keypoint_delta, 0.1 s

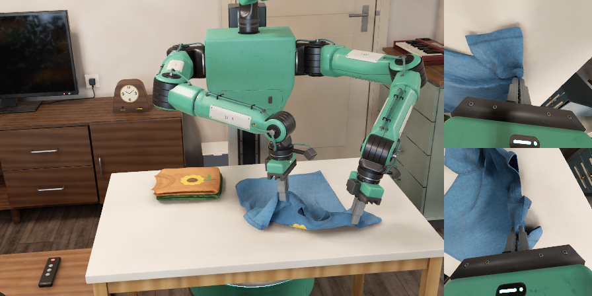R 153 719 1332, 7 100 -2, -44 1 -90, 4. L 343 769 1280, -25 97 -5, 24 1 -97, 3. Base. Camera 1586, -1 39 92, 100 3 0

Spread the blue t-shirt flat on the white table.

R511509502501499505497499497 L507500499499500497497500506 B500500500
